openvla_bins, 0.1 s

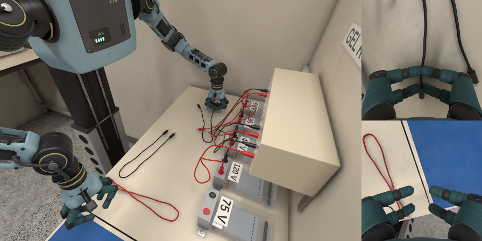R -225 244 487, 14 81 57, -69 49 -53, 23, tips 19 -20 109, 19 20 109, -19 20 109, -19 -20 109. L 193 -61 984, 8 78 61, -93 -16 33, 0, tips 19 5 107, 19 -6 107, -19 -10 107, -19 10 107. Base. Camera 580, -2 -78 -63

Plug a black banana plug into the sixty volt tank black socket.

128 128 128 128 128 128 54 128 128 128 128 128 128 128 128 128 128 128 128 131 119 121 116 149 122 0 128 128 128 128 128 128 128 128 128 128 128 128 128 128 128
